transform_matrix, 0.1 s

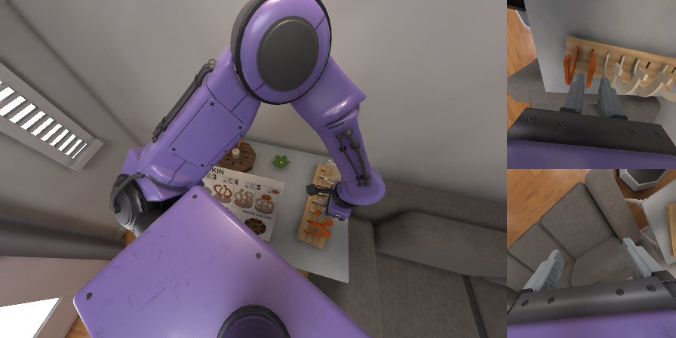R 262 -559 520, 0 0 -100, 0 100 0, 94. L 380 -40 206, 0 0 -100, 96 29 0, 25. Base. Head 40 60. Camera 102 42 762, 38 32 -87, 64 -77 0
right matrix: -1.000 0.000 0.000 0.262 0.000 1.000 0.000 -0.559 0.000 0.000 -1.000 0.520; gripper: 0.094
left matrix: -0.294 0.956 -0.001 0.380 0.956 0.294 0.000 -0.040 0.001 -0.001 -1.000 0.206; gripper: 0.025
base: 0.000 0.000 0.000
head: 0.697 1.049

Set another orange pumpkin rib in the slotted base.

left matrix: -0.297 0.955 -0.001 0.380 0.955 0.297 -0.002 -0.040 -0.002 -0.001 -1.000 0.205
